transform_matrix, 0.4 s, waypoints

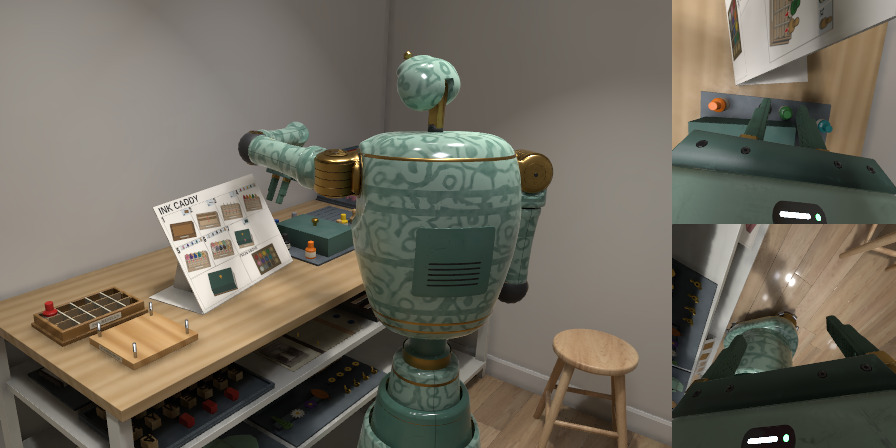R 351 -216 691, 0 0 -100, 0 -100 0, 110. L 522 378 1018, -24 33 -91, 78 62 1, 36. Base. Camera -1351 418 1573, 94 -12 -32, -12 -99 2
right matrix: 1.000 0.000 -0.004 0.351 0.000 -1.000 -0.001 -0.216 -0.004 0.001 -1.000 0.691; gripper: 0.110
left matrix: -0.572 0.784 -0.240 0.522 0.714 0.620 0.325 0.378 0.404 0.014 -0.915 1.018; gripper: 0.036
base: 0.000 0.000 0.000

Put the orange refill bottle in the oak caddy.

right matrix: 1.000 0.000 -0.003 0.351 0.000 -1.000 -0.001 -0.216 -0.003 0.001 -1.000 0.691
left matrix: -0.612 0.719 -0.329 0.436 0.631 0.695 0.345 0.268 0.477 0.004 -0.879 0.939; gripper: 0.037
